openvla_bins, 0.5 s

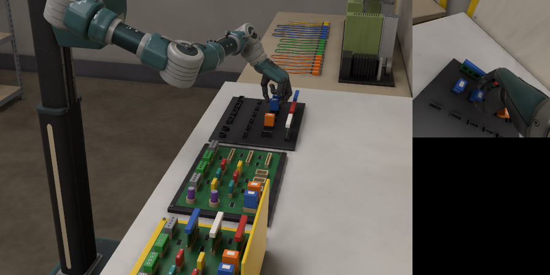R 218 -121 1701, 0 90 44, 97 11 -23, 27, tips 15 24 125, 24 65 125, 6 66 126, -10 40 66, -21 39 60. Base. Camera 697, 0 -90 -44

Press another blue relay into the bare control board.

120 98 69 128 128 128 21 130 149 122 127 121 126 128 118 124 128 128 126 128 128 125 128 128 128
